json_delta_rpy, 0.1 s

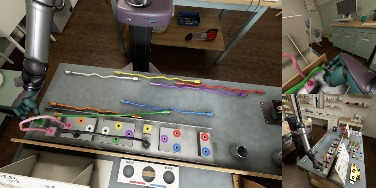R 680 -384 943, 62 33 -72, 46 -89 -1, 9, tips 19 29 124, 16 62 125, 7 45 66, -10 42 58, -22 42 52. Base. Camera 754 101 1506, -41 -5 -91, -13 99 1

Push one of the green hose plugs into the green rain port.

{"arm": {"position": {"x": 0.6, "y": -0.2, "z": 0.2}, "middle": {"middle_x": -1.0, "middle_y": 1.4, "middle_z": 2.4}, "ring": {"ring_x": 0.1, "ring_y": -1.2, "ring_z": 3.2}, "little": {"little_x": -0.1, "little_y": 0.7, "little_z": -1.4}}}
